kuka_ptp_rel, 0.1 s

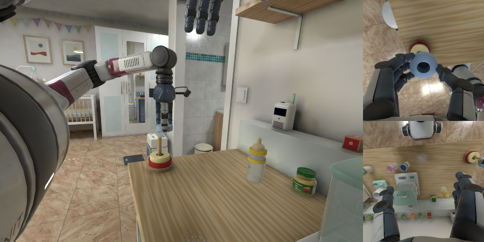R joints 164 5 74 62 -33 -110 -31, 460 -3 430, 0 0 -100, 0 100 0, 126, tips 0 -75 145, 23 74 147, 0 74 147, -23 74 147. L joints 155 68 60 113 -67 -98 117, 479 361 173, 1 -1 -100, -26 -96 0, 50, tips 0 34 144, 23 -26 146, 0 -34 146, -23 -25 145. Torso joints 137. Camera 302 -240 324, 37 91 -21, 93 -37 3

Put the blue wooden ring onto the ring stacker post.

L: PTP_REL {A1 0.02, A2 1.12, A3 -0.48, A4 0.64, A5 -0.77, A6 0.06, A7 -0.37}
L: GRIP(35.8)
